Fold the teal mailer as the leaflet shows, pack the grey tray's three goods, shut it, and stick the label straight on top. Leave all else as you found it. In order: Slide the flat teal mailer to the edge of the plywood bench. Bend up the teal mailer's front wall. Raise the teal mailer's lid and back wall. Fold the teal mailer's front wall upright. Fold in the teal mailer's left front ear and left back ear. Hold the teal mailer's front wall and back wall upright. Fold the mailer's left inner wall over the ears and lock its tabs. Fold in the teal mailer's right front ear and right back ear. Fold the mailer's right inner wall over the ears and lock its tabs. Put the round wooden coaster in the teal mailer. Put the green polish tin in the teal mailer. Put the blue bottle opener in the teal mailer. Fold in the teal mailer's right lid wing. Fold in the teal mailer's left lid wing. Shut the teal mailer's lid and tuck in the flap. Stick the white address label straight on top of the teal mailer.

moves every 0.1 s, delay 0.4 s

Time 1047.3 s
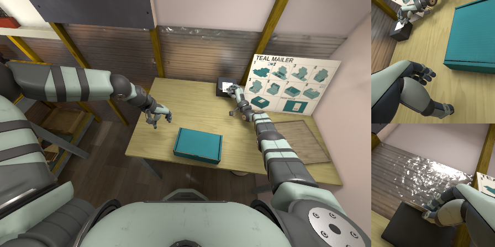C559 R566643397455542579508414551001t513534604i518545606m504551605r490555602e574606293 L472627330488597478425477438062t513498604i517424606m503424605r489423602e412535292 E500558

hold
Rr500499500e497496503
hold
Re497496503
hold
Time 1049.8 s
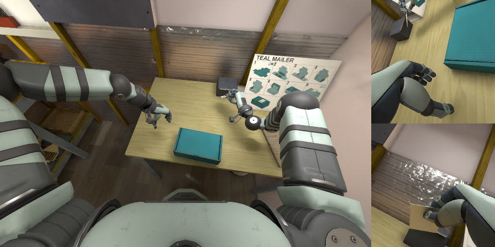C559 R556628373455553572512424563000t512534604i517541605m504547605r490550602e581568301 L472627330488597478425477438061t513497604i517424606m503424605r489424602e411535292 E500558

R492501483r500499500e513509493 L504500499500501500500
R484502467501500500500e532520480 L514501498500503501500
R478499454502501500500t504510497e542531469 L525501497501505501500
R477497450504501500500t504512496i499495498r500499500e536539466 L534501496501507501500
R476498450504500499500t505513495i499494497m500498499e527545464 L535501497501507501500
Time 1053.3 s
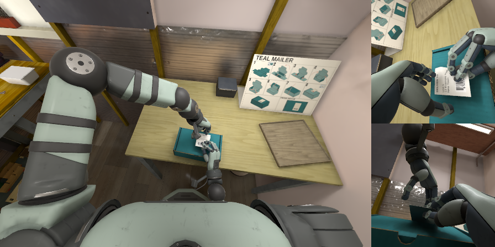C559 R519639307461528588540420544000t512535604i518541605m504548605r490547602e583635231 L515634319482597483414476456061t513497604i517424606m503424605r489424602e448539303 E500558

hold
hold
L499499500
hold
hold
hold
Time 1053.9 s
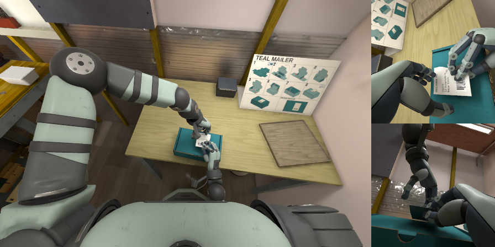C559 R519639307461528588540420544000t512535604i518541605m504548605r490547602e583635231 L515634319482597483414476456061t513497604i517424606m503424605r489424602e448539303 E500558

R499499496 L498506495
R498500495e498501492 L497512492
R498500496 L498513491
L498512493
L499511496
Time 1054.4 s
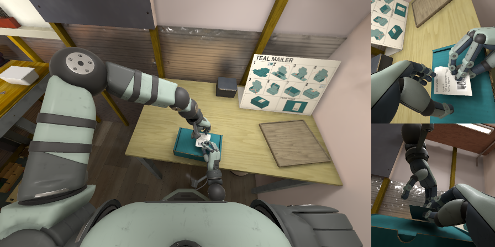C559 R519639306461528588540420544000t513535604i518542605m504548605r490547602e583635231 L514635318482597483414476456061t513497604i517424606m503424605r489424602e448540304 E500558

L499510498
Rt504512495m500498499r501496498 L498509498m500498501
R500499499t505513495i499494498r501495498 Li501498499m500496501
Rt505515494i499494497m500498499 Li501497499
Rr500496498 Lm500494502
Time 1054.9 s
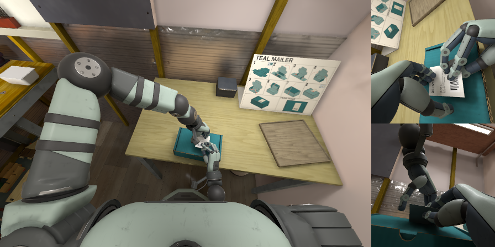C559 R519639306461528588540420544000t513534604i518541605m504547605r489549603e583635229 L515640317483597483413477456059t513497604i517426606m503427604r489424602e448542305 E500558

Rt504511496i499495498r500497499 Li501496500
Rt501503499i500497499m500499500r500499500 Li501495500m500492502r500499501
Rt500499500i500499500m500501500r500501500e499500495
Rt500498500 Li500495500m500491502
Ri500501500m500502500r500501500 Li500495500m500491502
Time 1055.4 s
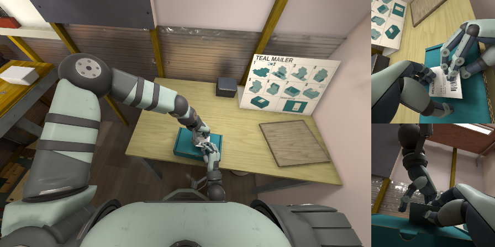C559 R519639306461528588540420544000t513535604i518543605m503547604r490549602e583635229 L515640317484597484413478455057t513497604i518427605m504428604r489424602e448543305 E500558

Rt501499500r500502500 Lm500490502
Rt501497500i500504500m500503500r500504500
Rt501493500i500511500m500507500r500506500 Lm499489502
Rt501489500i500517500m500509501r500507500
Rt502489500i500510499r500504500 Li500497500m499488502
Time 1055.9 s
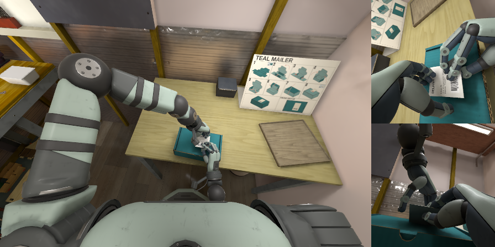C558 R519639306461528588540420544001t512532604i517542605m503548604r490550603e583635228 L515640317484597484413478455059t513497604i518424605m504427604r489424602e448543305 E500558

Rt503491500i500506500m500503501r500501500 Lm500487502r501500500
Rm500499500r500499500
Lm500486502
Rt504498500
Rt504499501e498500494 Li500498500m500485502
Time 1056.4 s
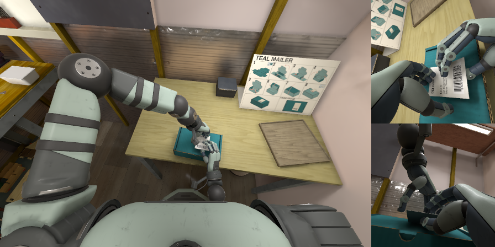C558 R519639306461528588540420544022t511521604i517555605m503557605r489557603e583635228 L515640317484597484413478455059t513497604i518424605m503427605r489424603e448543306 E500558

Rt504501501 Lr499500500
Re498500492 Lm499484501
R500499494t503502500 Li499500500m499483501
R502498489t500502500e502498486
R503498487t498503500 Li500501500
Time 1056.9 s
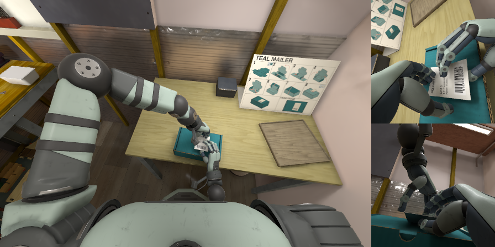C558 R519639306461528588540420544025t512519604i517556606m503556605r490556603e583635227 L515640317484597484413478455060t513497604i518423605m504427605r490424602e448543305 E500558

R505498487 Lm500482501
R511497488e509492487 Li500502500
R517497489e513488483 Lm500482501
R523497490e518486487 Li500501500m500481501
R528496492499500499500e524483494 L498508498
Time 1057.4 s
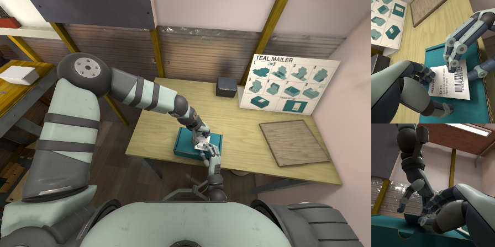C558 R520638301461528588540420544022t514522605i517556606m503556605r490556603e583634222 L515639317484597485413479455060t513497604i517423605m503426605r489424603e448543306 E500558

R533494498496498496500e535475501 L496508492
R537492504492497491500 L495508485m500481500
R539490507489496489500 L495508480
R538490507489496489500 L495509478m502487500
R538491507489496489500 L495508477m504493501
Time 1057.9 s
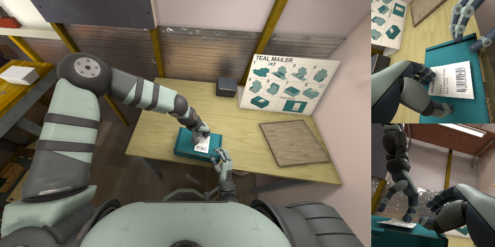C558 R531636296461530587539420546021t513523605i517556606m503556605r490556603e592627216 L515639317484598485413479455060t513497604i517424605m503425605r489424603e448542306 E500558

R537491507490497488500 L494508476m506499502
R531492506492497490500 L494508477m507505503
R523493505493497493500 L493507477m507510503
R513496502496499495500 L492505478m506514503
R503498500 L492501480m506519503
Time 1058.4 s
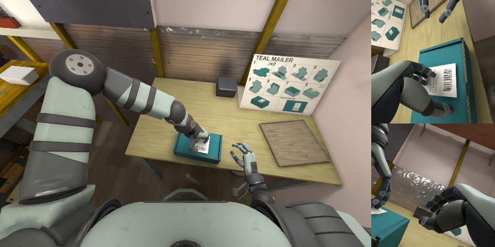C559 R552632299463555575518425564021t513523605i517556606m503556605r490556603e616602223 L513639309485598486414480454069t513497604i517424605m498407604r489424603e446540304 E500558

L492492487m504521502
L492482498499500502500m501515500e492488495
L480482509501498501500m498504499
L467486517502496500500m498499499
L458489522503494499500m498497499
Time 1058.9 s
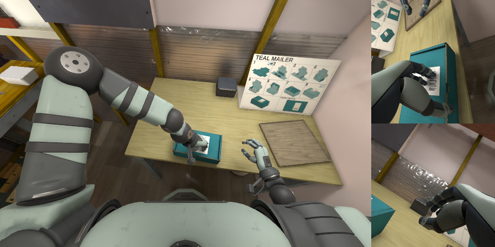C559 R561630300467564569509429570021t513523605i517556606m503556605r490556603e623583230 L510639299483597484413478455063t513497604i517424605m506419606r489424603e445538303 E500558

L455490523503494499500m499498500
L455491522503494500500
L457491522504494500500
L465493518503496499500e466503485
L475495512502497500500e475505489
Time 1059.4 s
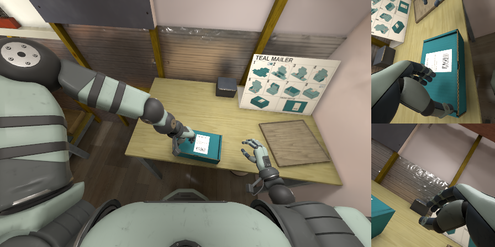C559 R561630300467564569510429570021t513523605i517556606m503556605r490556603e623584230 L492630309485598486417480448060t513497604i517424605m504425605r489424603e426532297 E500558

L486497506e488502494
Le497500499
hold
L500500499
hold
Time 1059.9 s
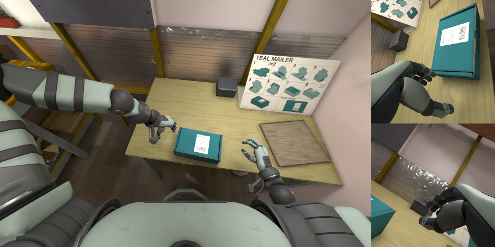C559 R562630300467564569510429570021t513523605i517556606m503556605r490556603e624584230 L477627317486598489421483441060t513497604i517424605m504424605r489424603e411533291 E500558

hold
hold
hold
hold
hold
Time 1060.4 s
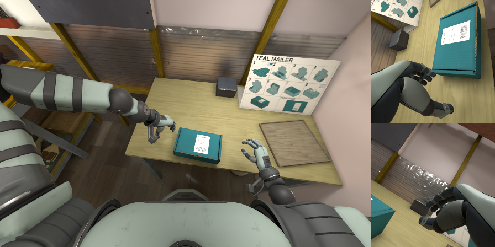C559 R561630300467564569510429570021t513523605i517556606m503556605r490556603e623584230 L476627318486598489421482441060t513497604i517424605m504424605r489424603e410533291 E500558

hold
hold
hold
hold
hold
